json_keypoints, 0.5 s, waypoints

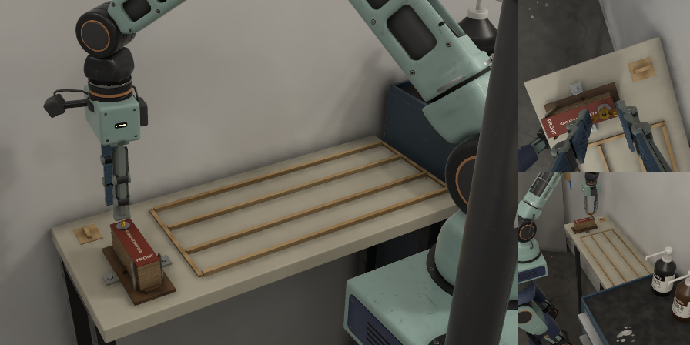R 501 324 114, 0 6 -100, 100 -5 0, 38. Base. Camera -452 579 738, 76 -41 -51, -48 -88 -1
{"arm": {"points": [500.4, 316.5, 234.1, 471.6, 325.5, 114.3, 529.8, 322.5, 114.3]}, "base": [0.0, 0.0, 0.000]}

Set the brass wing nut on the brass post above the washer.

{"arm": {"points": [499.9, 312.9, 222.6, 476.2, 321.7, 102.9, 524.3, 319.1, 102.8]}, "base": [-0.2, -0.2, 0.000]}
